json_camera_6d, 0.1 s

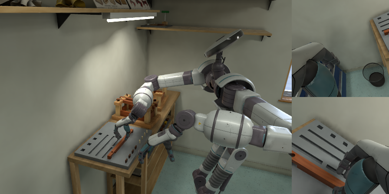R -164 281 1543, -2 93 37, -94 -14 30, 31, tips 21 32 153, 30 84 154, 5 84 154. L 54 290 1044, -2 93 37, 100 1 2, 119, tips 22 14 152, 30 -130 154, 6 -130 154. Base. Camera 920, 2 -93 -37
{"right": {"position": [-0.164, 0.281, 1.543], "rotation": [-0.331, 0.342, -0.879, -0.943, -0.143, 0.299], "gripper": 0.031, "thumb": [0.021, 0.032, 0.153], "index": [0.030, 0.084, 0.154], "middle": [0.005, 0.084, 0.154]}, "left": {"position": [0.054, 0.290, 1.044], "rotation": [-0.017, -0.368, 0.930, 1.000, 0.015, 0.025], "gripper": 0.119, "thumb": [0.022, 0.014, 0.152], "index": [0.030, -0.130, 0.154], "middle": [0.006, -0.130, 0.154]}, "base": [0.000, 0.000, 0.000]}

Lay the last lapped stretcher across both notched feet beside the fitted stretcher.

{"right": {"position": [-0.166, 0.284, 1.545], "rotation": [-0.335, 0.341, -0.878, -0.942, -0.145, 0.303], "gripper": 0.032, "thumb": [0.021, 0.032, 0.153], "index": [0.030, 0.083, 0.154], "middle": [0.005, 0.084, 0.154]}, "left": {"position": [0.054, 0.291, 1.044], "rotation": [-0.017, -0.368, 0.930, 1.000, 0.014, 0.024], "gripper": 0.119, "thumb": [0.022, 0.014, 0.152], "index": [0.030, -0.130, 0.154], "middle": [0.006, -0.130, 0.154]}, "base": [0.000, 0.000, 0.000]}
